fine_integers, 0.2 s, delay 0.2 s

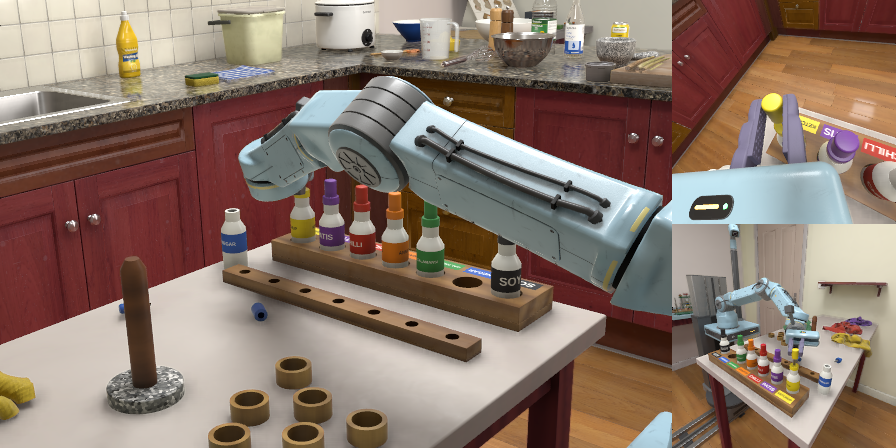R 832 -257 162, 48 -84 -24, -87 -50 0, 18. Camera -103 737 506, 63 -71 -31, -76 -65 -3
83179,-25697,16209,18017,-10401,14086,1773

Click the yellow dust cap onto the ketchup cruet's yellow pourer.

83151,-25780,12358,18015,-10396,14083,0
